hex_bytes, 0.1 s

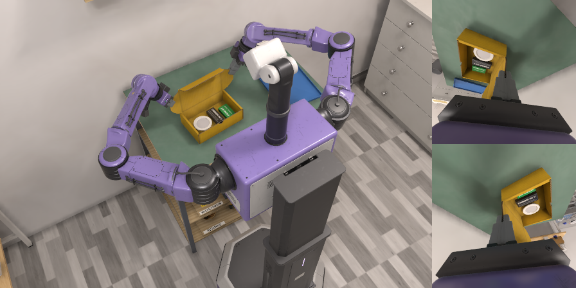R -13 1302 1324, -46 88 -9, 24 2 -97, 2. L -263 1302 1160, 30 88 36, -74 -2 67, 2. Base. Camera 1475, -5 81 59, 100 6 0

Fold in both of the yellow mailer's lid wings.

80482E80087F7F28BBFFF8027D07FF7967FE734FFF800800800
